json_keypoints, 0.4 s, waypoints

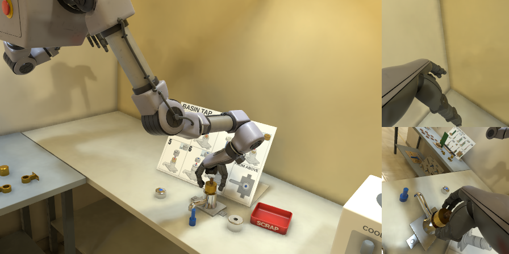R 390 -354 84, 0 0 -100, -39 92 0, 50, tips 15 14 124, 23 79 125, 5 79 125, -11 40 64, -27 38 57. L 536 447 427, 46 -18 -87, -52 -85 -10, 96, tips 15 12 123, 26 -105 124, 5 -106 125, -16 -106 122, -40 -102 103. Base. Camera -436 -921 671, 72 59 -36, 66 -75 8
{"right": {"points": [390.1, -353.4, 204.5, 403.7, -385.9, 84.6, 376.5, -321.8, 84.4], "thumb": [14.6, 13.9, 124.2], "index": [23.3, 78.6, 125.4], "middle": [5.0, 78.7, 125.2], "ring": [-11.3, 39.9, 63.6], "little": [-27.3, 38.4, 56.6]}, "left": {"points": [481.1, 468.3, 531.2, 506.0, 397.6, 421.0, 566.2, 496.1, 432.5], "thumb": [15.0, 12.0, 123.1], "index": [25.9, -105.4, 124.4], "middle": [5.0, -106.2, 125.3], "ring": [-16.1, -106.3, 121.7], "little": [-39.7, -102.0, 103.2]}, "base": [0.0, 0.0, 0.000]}

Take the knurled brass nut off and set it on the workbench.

{"right": {"points": [389.6, -353.5, 204.0, 375.9, -385.5, 84.1, 403.2, -322.3, 83.9], "thumb": [14.7, 14.7, 124.6], "index": [23.1, 78.5, 125.4], "middle": [5.0, 79.3, 125.1], "ring": [-11.3, 39.7, 65.9], "little": [-27.3, 37.6, 58.9]}, "left": {"points": [480.9, 468.0, 531.0, 505.9, 397.3, 420.8, 566.0, 495.8, 432.3]}, "base": [-0.1, -0.1, 0.000]}
